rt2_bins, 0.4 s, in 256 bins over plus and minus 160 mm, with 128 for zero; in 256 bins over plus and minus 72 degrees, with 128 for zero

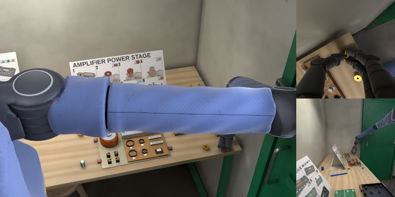R 336 -919 25, 18 -13 -98, -81 55 -22, 1, tips 0 -12 176, 15 12 177, -15 11 177. Base. Camera -593 -311 1180, 73 -21 -65, -28 -96 -1

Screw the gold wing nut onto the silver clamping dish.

0 141 166 145 128 128 137 255 128 128 128 128 127 128 128 128 128 128 128 128
